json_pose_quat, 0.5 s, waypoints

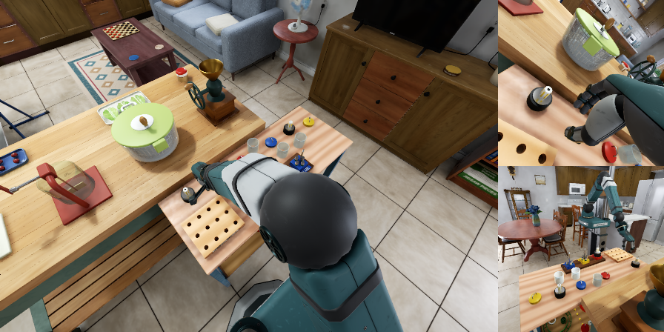R 97 613 124, 0 4 -100, 8 100 4, 34, tips 15 22 124, 24 72 125, 6 71 125. Base. Head 50 57. Camera -15 227 805, 35 42 -84, 77 -64 0
{"arm": {"position": [0.097, 0.613, 0.124], "rotation": [0.001, 0.042, 0.999, 0.021], "gripper": 0.034, "thumb": [0.015, 0.022, 0.124], "index": [0.024, 0.072, 0.125], "middle": [0.006, 0.071, 0.125]}, "base": [0.000, 0.000, 0.000], "head": [0.872, 0.995]}

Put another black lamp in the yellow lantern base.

{"arm": {"position": [0.034, 0.669, 0.087], "rotation": [0.001, -0.009, 1.000, 0.021], "index": [0.024, 0.071, 0.125], "middle": [0.006, 0.070, 0.125]}}
